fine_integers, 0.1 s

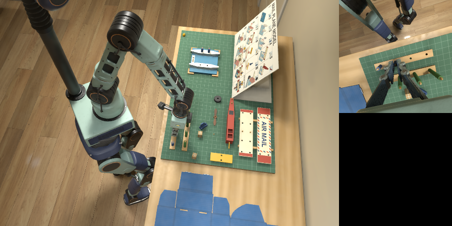R 252 -192 912, -10 7 -99, 56 83 0, 11. Base. Camera -35 -756 2176, 21 45 -87, 90 -44 -1
25202,-19160,91214,-8924,-28932,-536,1110,0,0,0

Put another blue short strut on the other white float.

25191,-19188,91221,-8931,-28933,-536,802,-22,-13,0
